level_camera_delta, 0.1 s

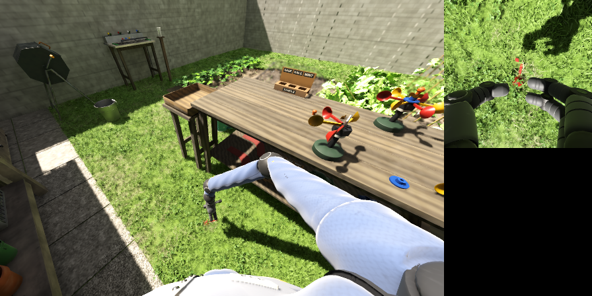R -83 1170 476, 0 100 1, 30 0 -96, 30, tips 0 -27 159, 15 26 160, -15 25 160. Base. Camera 1326, 0 70 72, 100 0 0

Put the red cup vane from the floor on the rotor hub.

R500521499500500500501i500500500m500500500 B500500500
